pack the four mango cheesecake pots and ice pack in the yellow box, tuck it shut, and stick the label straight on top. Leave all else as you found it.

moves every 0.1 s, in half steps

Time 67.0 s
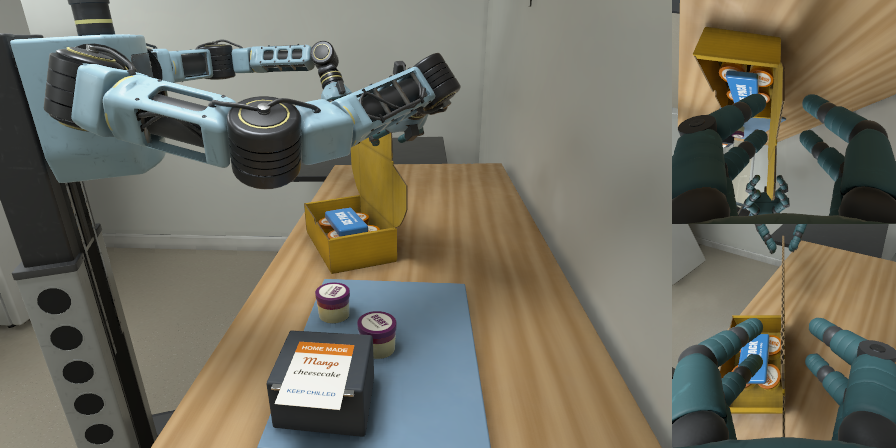C523 R523551487476550583596500528036t519475631i519527631m481527631r481473631e475534396 L503563553523583449591500541030t519523631i519477632m481477631r481523631e414516591

R487520531i500494500m500494500r500506500
Rt500504499i500495499m500495499r500505499
R496500502t500508498i500488497m500488497r500512497
Rt500500499i500499500m500499500r500501500
Rt500498501
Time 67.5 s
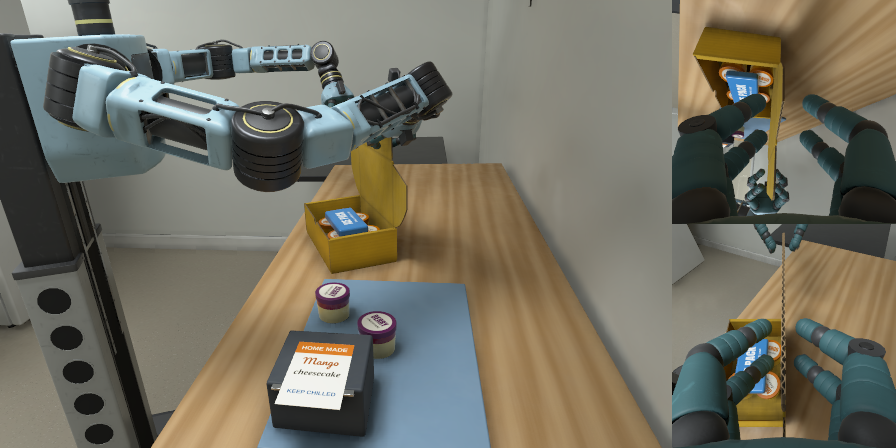C523 R522554491476550583596500528018t519483630i519517630m481517630r481483630e475535398 L503563553523583449591500541030t519523631i519477632m481477631r481523631e414516591

Rt500496501
hold
hold
R496498497
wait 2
R498498496
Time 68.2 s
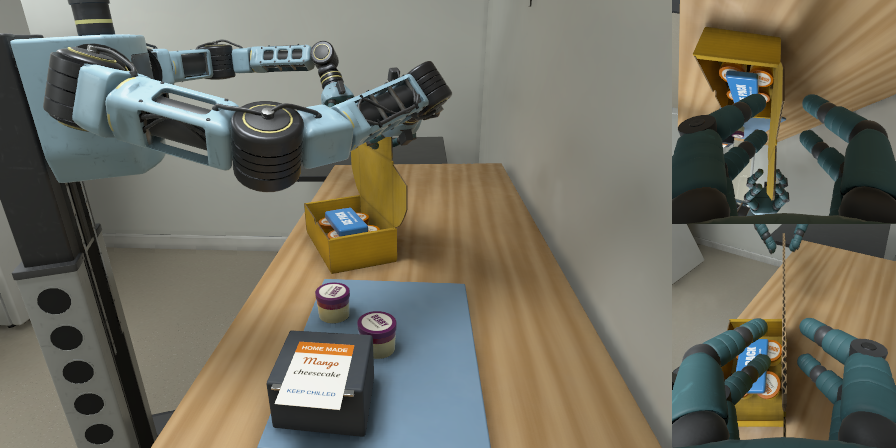C523 R522554491476550583596500528026t519479631i519521631m481520631r481479631e475535398 L503563553523583449591500541030t519523631i519477632m481477631r481523631e414516591

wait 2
Rt500505500i500495500m500495500r500505500
hold
Rt500505500i500495500m500495500r500505500
Rt500505500i500495500m500495500r500505500
Rt500505500i500495500m500495500r500505500
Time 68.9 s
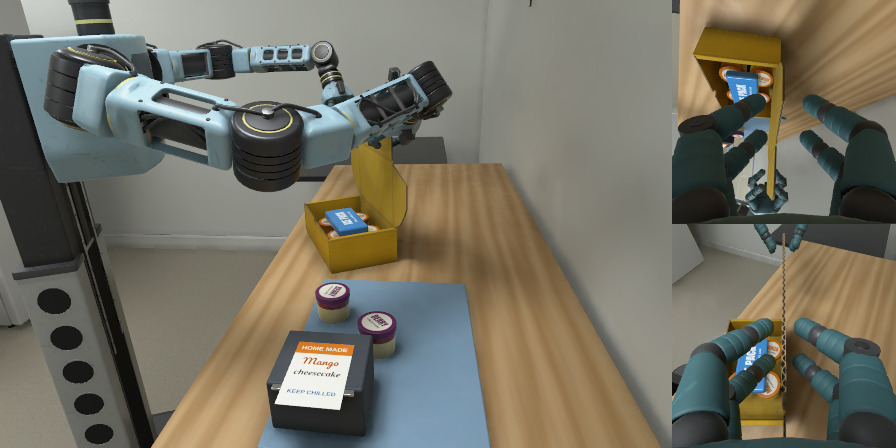C523 R522553491476550583596500528015t519485631i519516631m481515631r481485631e475535398 L503563553523583449591500541030t519523631i519477632m481477631r481523631e414516591

Rt500505500i500495500m500495500r500505500
Rt500505500i500495500m500495500r500505500
Rt500505500i500495500m500495500r500505500
Rt500505500i500495500m500495500r500505500
Rt500505500i500495500m500495500r500505500
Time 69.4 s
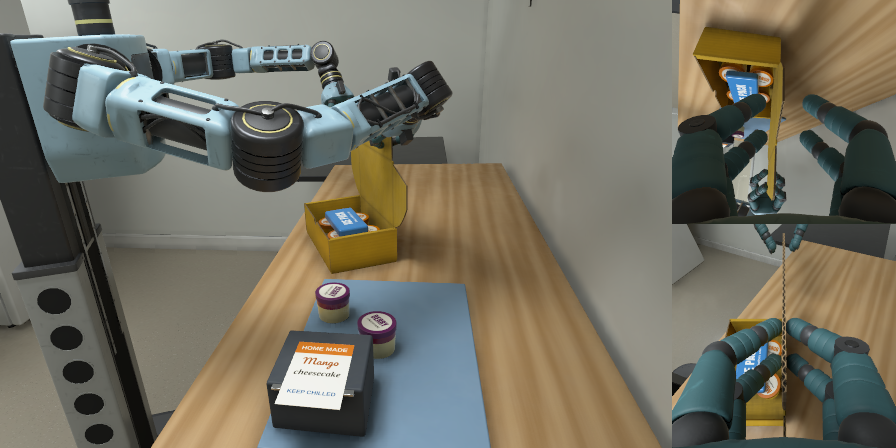C523 R522553491476550583596500528002t519492631i519509631m481509631r481491631e475535398 L503563553523583449591500541030t519523631i519477632m481477631r481523631e414516591

R495498498502500495500t500503498i500495497m500495497r500505497
R490500498504500487500t500508495i500488493m500487493r500512493
R485500497509500473500t500512493i500481489m500481489r500518489
R478500493512500458500i500481490r500519490
R472504490516500444500
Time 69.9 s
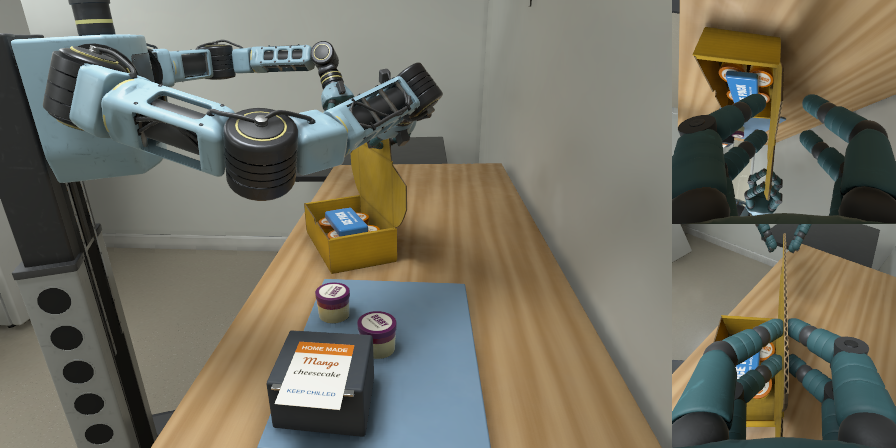C523 R520554490483549585595485527000t519494630i519508631m481506630r481493631e472537392 L503563553523583449591500541030t519523631i519477632m481477631r481523631e414516591

R469508489520500434500t500510495e461522433
R469512489521500428500e454526434
R472518490521500424500r500519490
R475524490523498423500
R478528491522498421500
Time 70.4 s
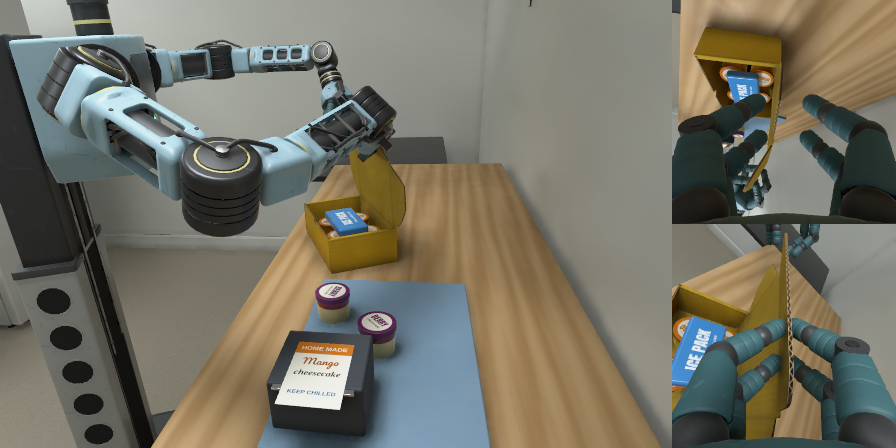C523 R514556489508537592573434520000t519495630i519509631m481505630r481492631e462543378 L503563553523583449591500541030t519523631i519477632m481477631r481523631e415516591

R480532492521500424500
R483534493521500424500
R486536494521500424500
R489538497521500424500
R495536498521500426500
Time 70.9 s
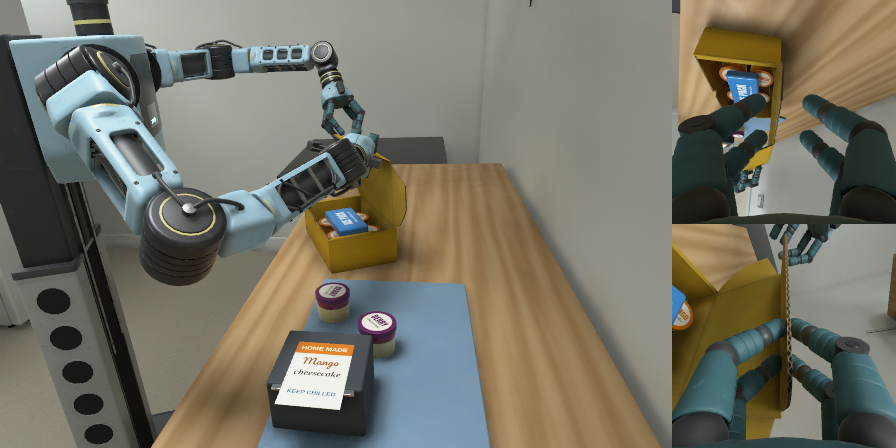C523 R511561488522512597523403506000t519495630i519509631m481506630r481492631e449558376 L503563553523583449591500541030t519523631i519477632m481477631r481523631e415516591

R499534498518502434500
R501530497515502447500t500508496i500479489m500484491r500519490
R501522497512502462500
R501516497508502476500
hold
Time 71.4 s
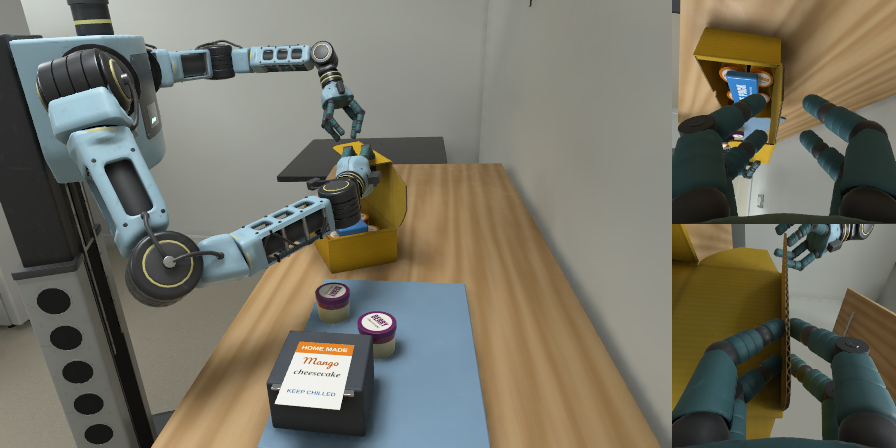C523 R511566488524492597485401496000t519495630i519509631m481506630r481493630e437574388 L503563553523583449591500541030t519523631i519477632m481477631r481523631e415516591

hold
hold
hold
R499500498500500500500
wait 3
R499498498
hold
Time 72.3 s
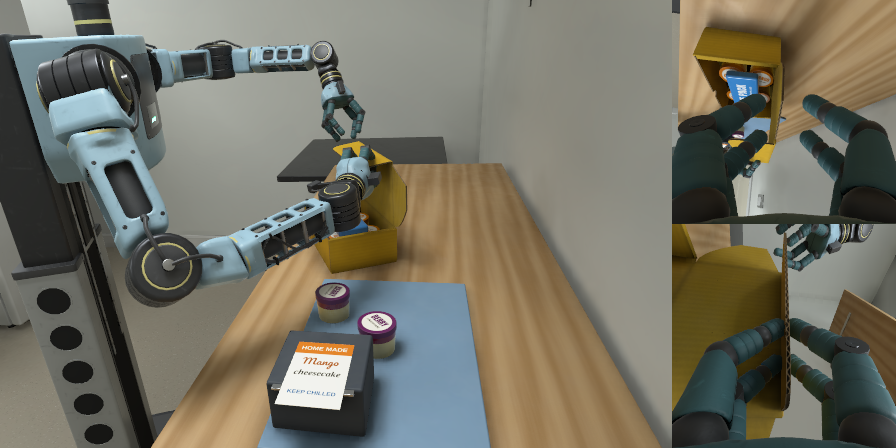C523 R511566488524491597483402495000t519495630i519509631m481506630r481493630e436574388 L503563553523583449591500541030t519523631i519477632m481477631r481523631e415516591

hold
hold
Rt500505498i500485493m500488494r500513494
Rt500502499i500496498m500496498r500504498
Rt500499500i500501500m500501500r500499500
Rt500497500i500503500m500503500r500497500
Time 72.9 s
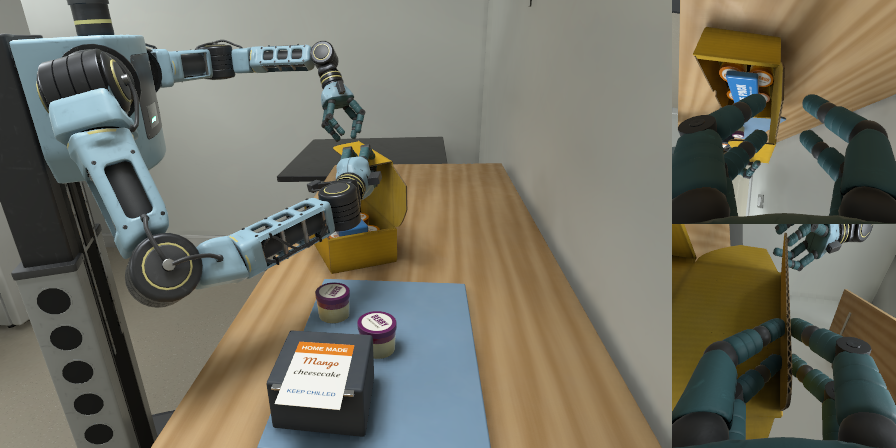C523 R511566488524491597483401495000t519494630i519511631m481508631r481491631e436574388 L503563553523583449591500541030t519523631i519477632m481477631r481523631e415516591

Rt500494500i500504500m500505500r500495500
Rt500485501i500513499m500516500r500485500
Rt500486501i500513499m500516500r500488500
Ri500511498m500510500r500491500
R497500499
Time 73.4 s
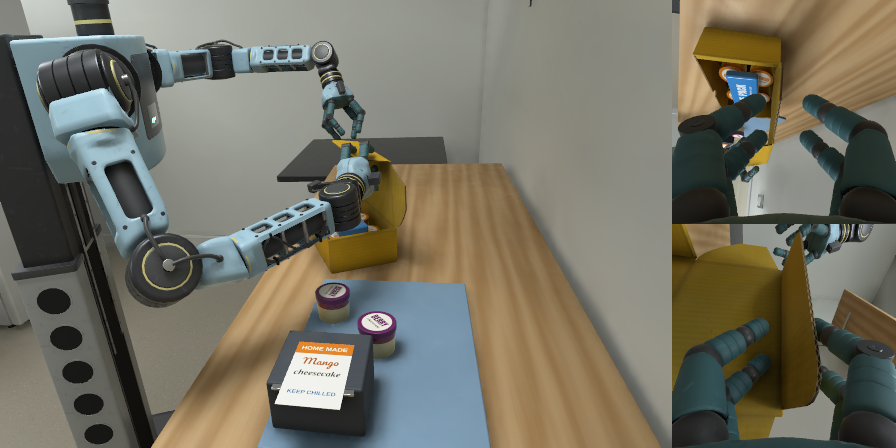C523 R511566487524491597483402495033t519479631i519528631m481523631r481479631e436574388 L503563553523583449591500541030t519523631i519477632m481477631r481523631e415516591

Rt500498500
R496496497497500508500i500498499
R495482487490498537500i500496500
R494466471480498566500i500494500
R494450445475500587500i500494500
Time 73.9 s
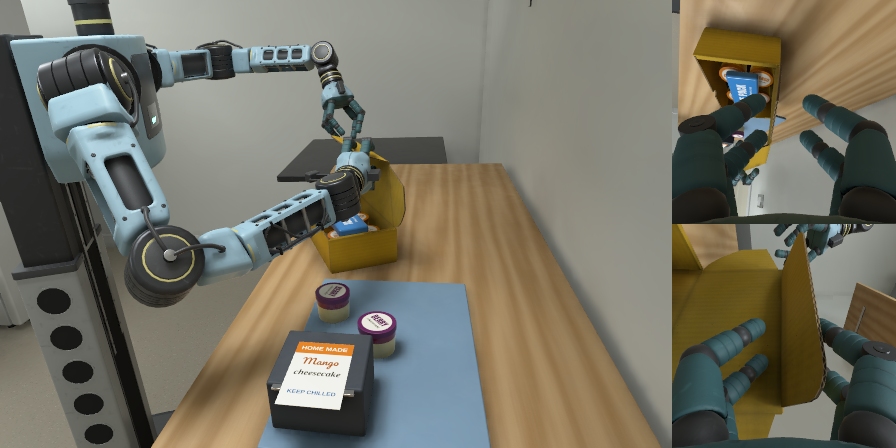C523 R510564486524501597502400501036t519477631i519529630m481523631r481477631e440568381 L503563553523583449591500541030t519523631i519477632m481477631r481523631e415516591

R495440424472500589500i500494500e558352394
R499438415468498564500e538368422
R504444421465490527500e524402451
R511460438460478480500i500499501
R517478455460468444500
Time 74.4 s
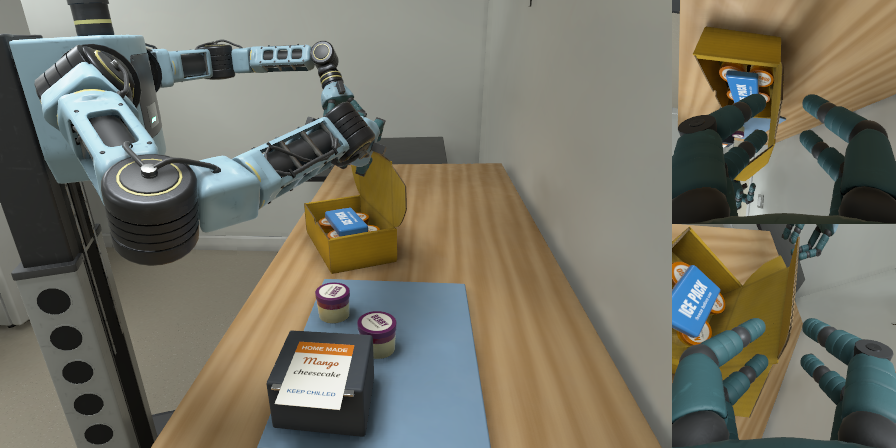C523 R510553470515533593537411526030t519477631i519523631m481524631r481477631e449542364 L503563553523583449591500541030t519523631i519477632m481477631r481523631e415516591

R523492466460458426500
R527502470461452421500
R533508472461448421500
R534512474462446423500
R535516477464442426500
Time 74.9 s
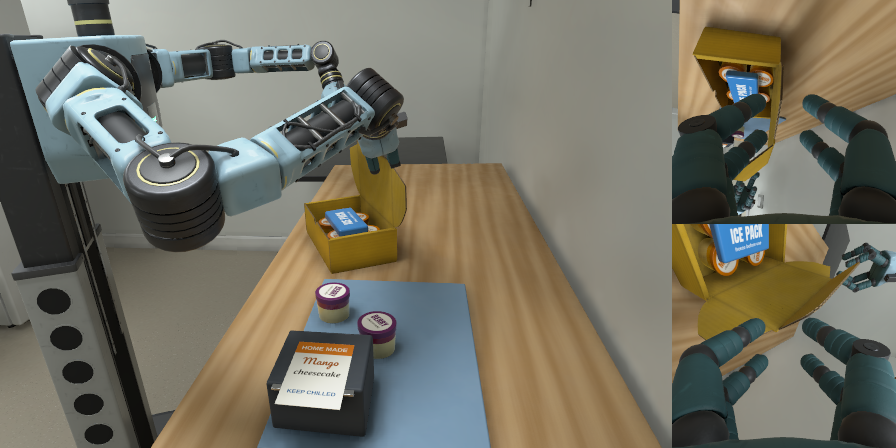C523 R517554462509554584470421554030t519477631i519523631m481524631r481477631e455541368 L503563553523583449591500541030t519523631i519477632m481477631r481523631e415516591

R537522481465438428500
R537526485467434432500
R535530489468432433500e541490544
R530530493470428437500
R526534498471426439500 L498504496
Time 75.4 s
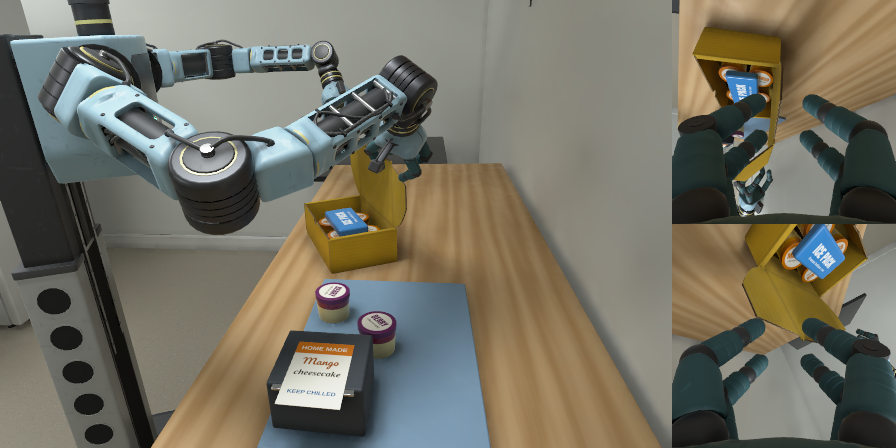C523 R526561459502571571413466536030t519477631i519523631m481524631r481477631e463540377 L503563553523583449591500541030t519523631i519477632m481477631r481523631e414516591

R521536505472422442500 L499520485501504497500
R515540515475426448500 L501540472502508495500
R505550527481444463500 L506552463
R495558534488466477500 L507556461501504497500
R490560537 L509556461
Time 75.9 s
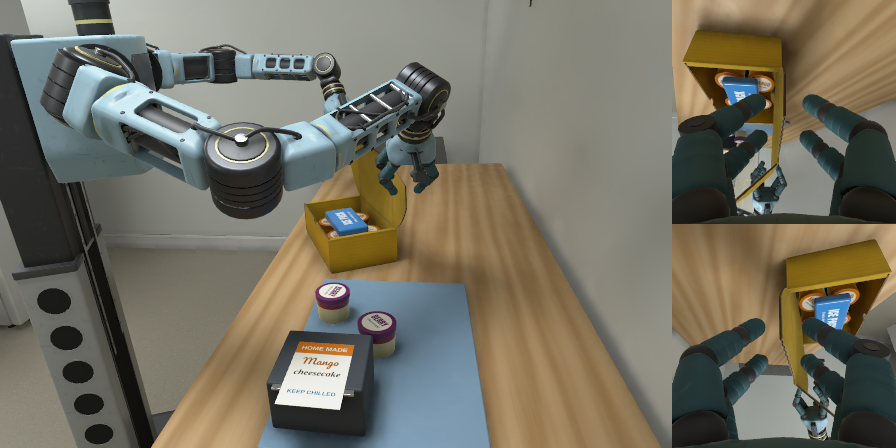C523 R529571463496582557400501492030t519477631i519523631m481524631r481477631e469540387 L505571547523583449593498538030t519523631i519477632m481477631r481523631e417519590

R489552535 L508552464
R491534522 L503534476
R494514510500500500500 L501516488
hold
hold
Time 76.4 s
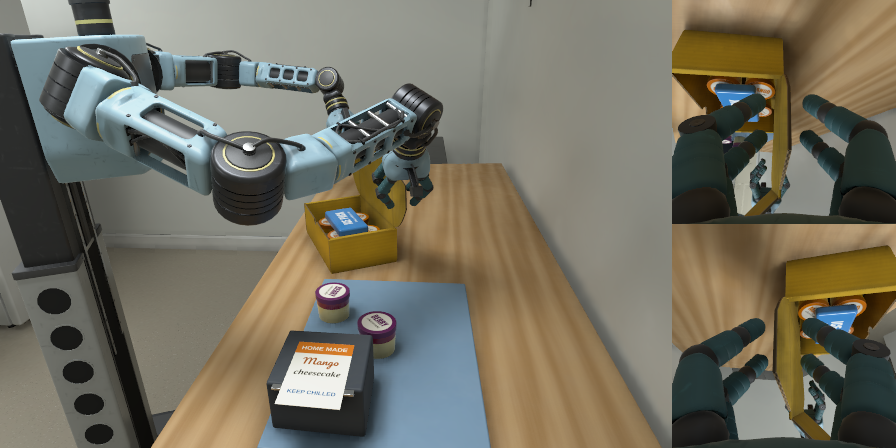C523 R527579467496583556401502489030t519477631i519523631m481524631r481477631e469543390 L506579543523583449593498537030t519523631i519477632m481477631r481523631e419522588

hold
Rt500505500i500494500m500495500r500505500 Lt500495500i500506500m500505500r500495500
hold
Rt500505500i500494500r500505500 Lt500495500i500506500m500505500r500495500
Rt500505500i500494500m500495500r500505500 Lt500495500i500506500m500505500r500495500
Rt500505500i500494500r500505500 Lt500495500i500506500m500505500r500495500
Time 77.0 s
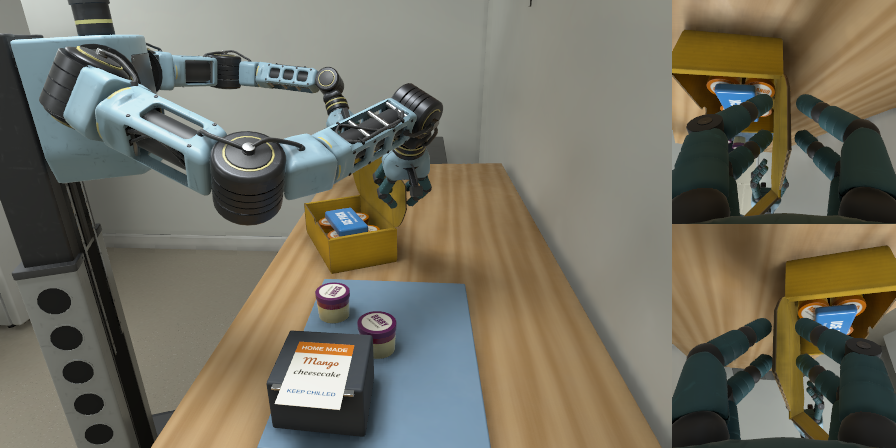C523 R527578467496583556401502490017t519483631i519516631m481518631r481482631e469543390 L506579543523583449593498538017t519517631i519484632m481482631r481518631e419522588

Rt500505500i500494500m500496500r500505500 Lt500495500i500506500m500505500r500495500
Rt500505500i500494500m500496500r500505500 L497498499t500495500i500506500m500505500r500495500
Rt500505500i500494500m500496500r500505500 Lt500495500i500506500m500505500r500495500
Rt500505500i500494500m500496500r500505500 Lt500494500i500506500m500505500r500495500
Rt500499500i500495500m500496500r500505500 Lt500494500i500505500m500505500r500495500
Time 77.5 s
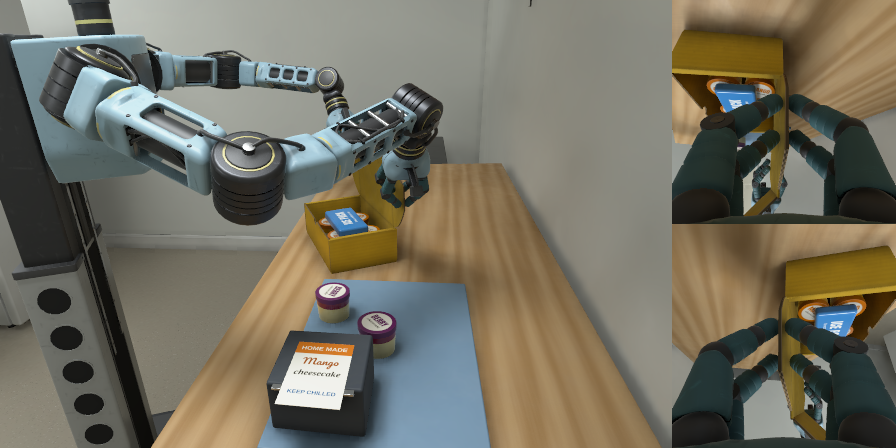C523 R527579467496583556401502490002t519490631i519508631m481512631r481490631e469543390 L506579543523583449593498538001t519510632i519492632m481489631r481510631e419522588

Rm500496500r500505500 Lt500499500i500502500m500501500r500495500
Ri500500499m500495500r500505500 Lt500497499i500504498m500503499r500498499
Rm500495500r500501500 Lt500493497i500511495m500509496r500493497
Rt500503499i500495498m500497499r500504498 Lt500489494i500516491m500515493r500488493
Rt500507497i500488495m500491495r500510495 Lt500488494i500518490m500516492r500486492
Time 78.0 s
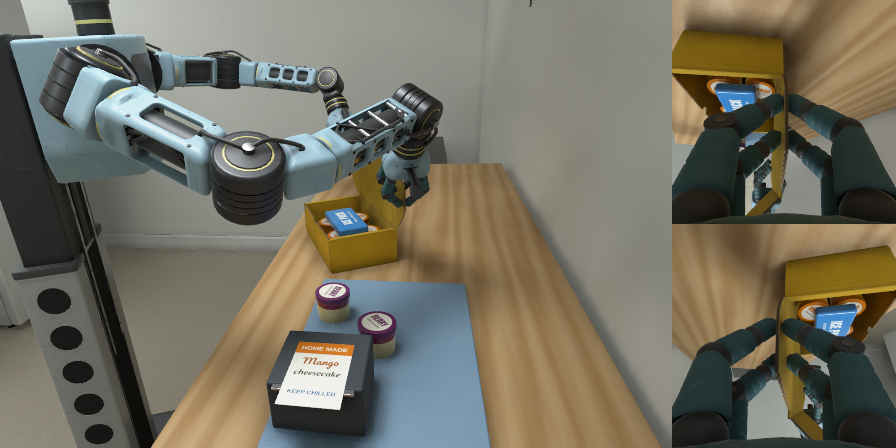C523 R527578467496583556401502490000t519488631i519505631m481509631r481493631e469543390 L506579543523583449593498537000t519508631i519494631m481492631r481506630e419522588

Rt500511495i500483492m500486492r500516492
R497500499500502500500m500485492r500516491 L497498499500498500500i500517491r500487493
R492500497500510500500t500510496r500516492 L492498497499490498500
R487500496500522500500 L487500496499478498500
R479502495500538500500 L478500491500460500500e465486520
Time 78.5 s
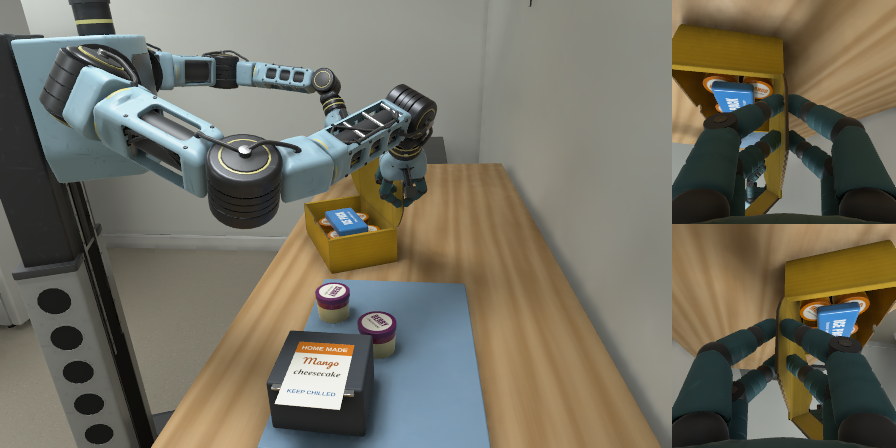C523 R527579467499583556400502495000t519490630i519504630m481508630r481494631e468544388 L505579543526583450590497543000t519508631i519494631m481492631r481506630e417522589

R471502497502554499500 L473500487500446500500e460478523
R466502500503566501500e469504449 L471500483497434499500
R463502503503572501500 L471500479497426499500
R463500508503576501500 L473500474497422499500
R463502512503578501500 L475500468497420499500r500488495
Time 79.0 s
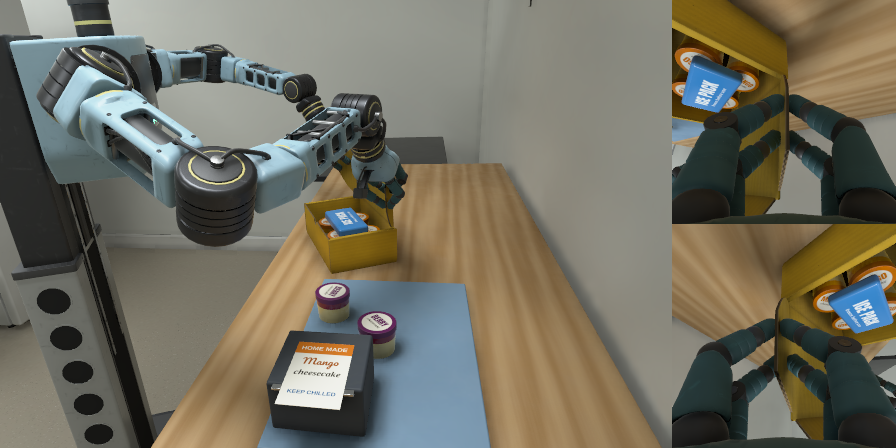C523 R520579468529582549412503548000t519489631i519503630m481509630r481495631e462545378 L500579539549582471554497584000t518508631i519494631m481492631r481506630e409518593

R464502518503580501500 L480498465496418500500
R466500522504580500500 L483498464496418497500
R470500525506578499500 L490498463497418495500
R471502526506576495500 L491500460497420490500
R471506526507572492500 L491502460498426488500
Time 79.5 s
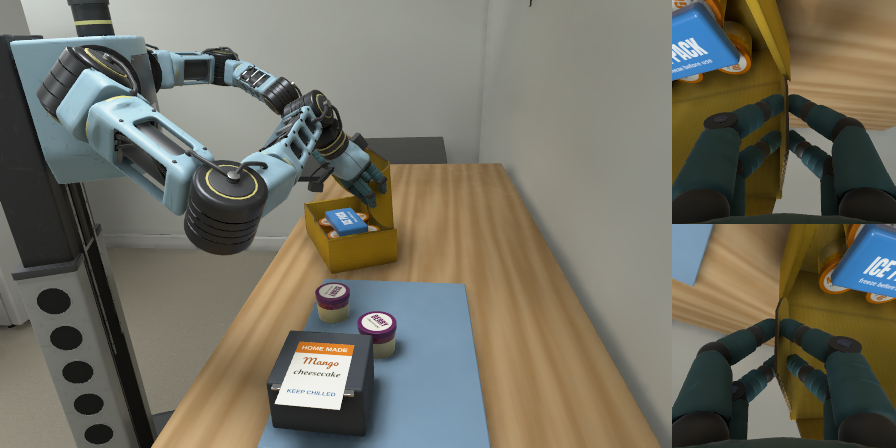C523 R514579471552580529450501586000t519489631i519503630m481508630r481494631e462551384 L497580532559581501502498600000t519508631i519494631m481492630r481506631e417520590

R470508525509566486500 L490506463498432483500e568524453
R471512522511558483500 L487508466498442479500e562526450
R471516517515548477500 L484512470499452471500
R469522509516534469500 L478518475502464465500
R466528504517522462500 L474524480506476459500r500487493
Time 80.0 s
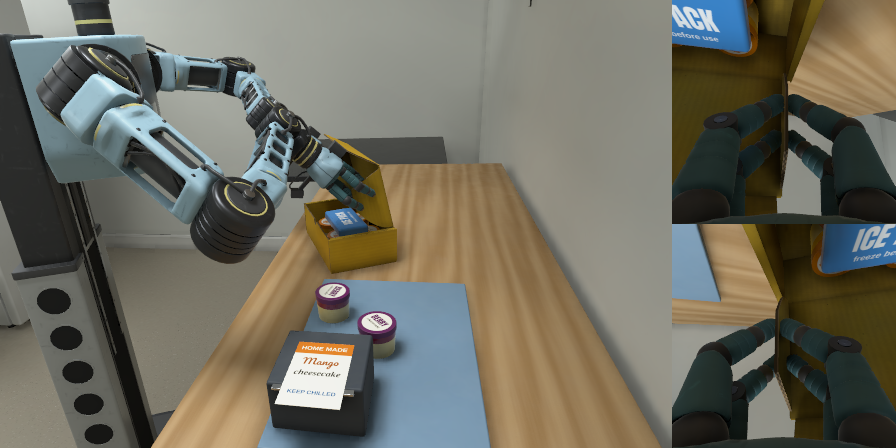C523 R509582475571569510490496599000t519489631i519503630m481508630r481494631e460559395 L494582526567569527460503592000t519508631i519494631m481492630r481507631e429526580

R467534497516512456500 L471530483510488454500
R468538494515504454500 L470534486512494453500
R469540493514500452500 L469538489514498452500e511550469
R474542493512498453500 L473540491514500452500e511550465
R478538493510498459500 L478536493515502459500e510544468
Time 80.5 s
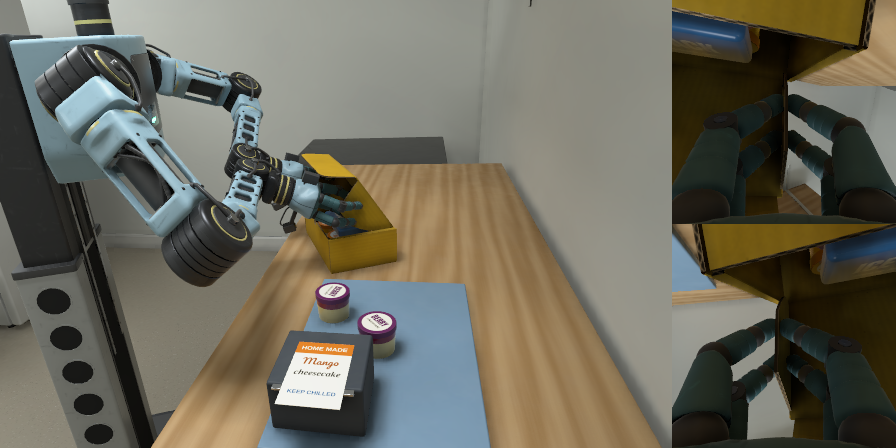C523 R503589474591540513492487599000t519489631i519503630m481508630r481494631e452565391 L489589524585539536457511590000t519508631i519494631m481492630r481507631e431537574

R484530495506496468500 L484528495513504469500e506536472
R489520497503496480500 L489516497509502482500
Ri500485492m500486494r500515492 L493508499m500513494r500486493
hold
hold
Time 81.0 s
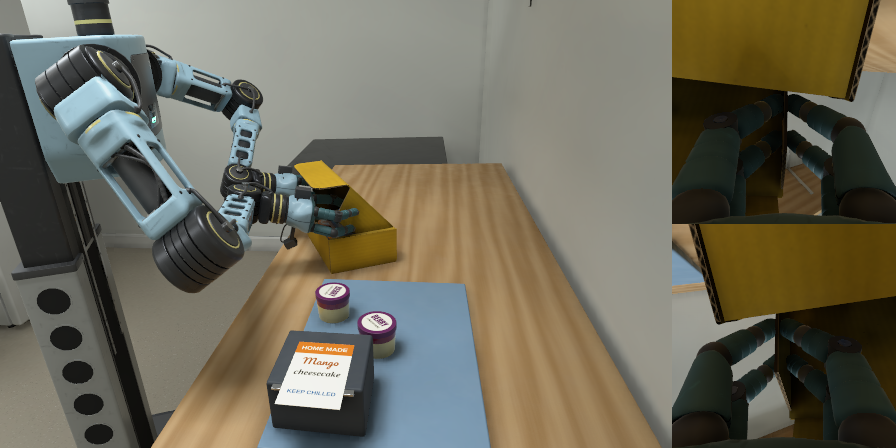C523 R502592474596525516488485598000t519489631i519503630m481508631r481494631e449567389 L487592524590525536460512591000t519508631i519494632m481492631r481507631e432542570

Li500516492m500512494
Lt500495498i500508497m500506498r500493497
Lt500501500i500499500m500499500r500501500
Lt500502500i500498500m500498500r500503500
Lt500504500i500496500m500496500r500504500
Lt500511500i500487500m500489500r500511500
Lt500525499i500476500m500477500r500524500
Lt500535497i500470499m500472500r500528500
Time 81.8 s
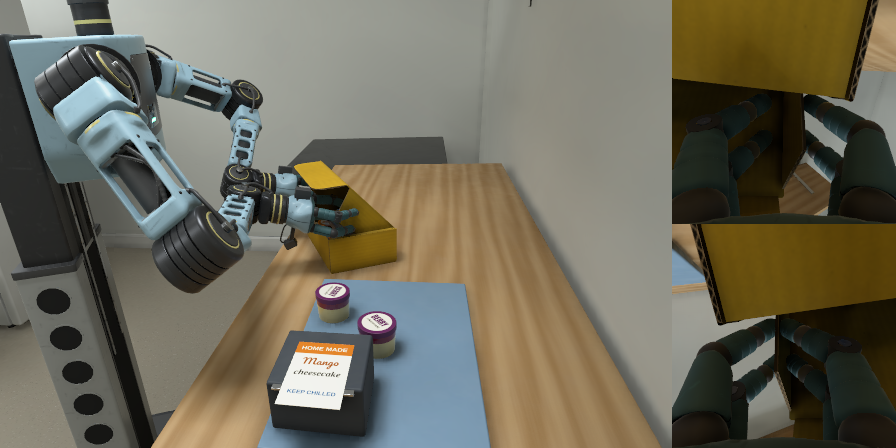C523 R501592473596525516488485598000t519489631i519503630m481508631r481494631e449567389 L487592524590525536460512591035t519528632i519477632m481477631r481524632e432542570

Li500478499
Lt500509499
Lt500497502
L485496497503504501500t500494502
L466490491508510503500e484508513
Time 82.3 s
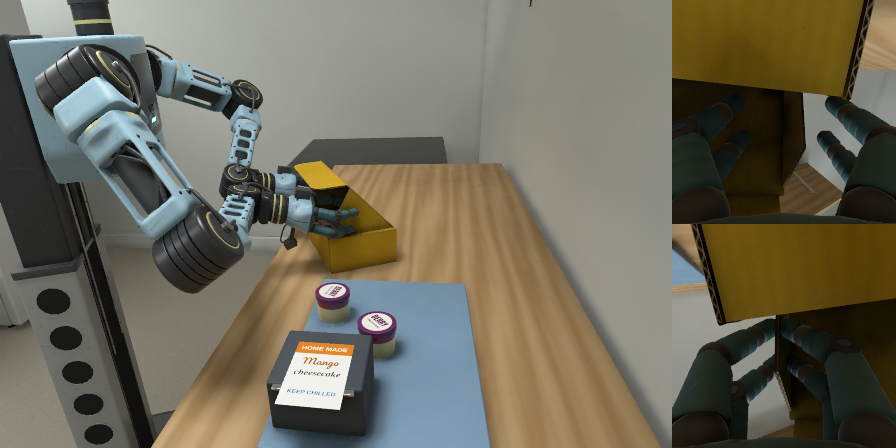C523 R501592473596525516488485598000t519489631i519503630m481508631r481494631e449567389 L486592523590525535461510592065t519542631i519460631m481460631r481540631e432542570

L449486488510512502500m500499500e474516520
L439484486510512502500e469524518
L439484491509512500500e466522522
L443486498507514501500e458516528
L453488518507518501500e444498549
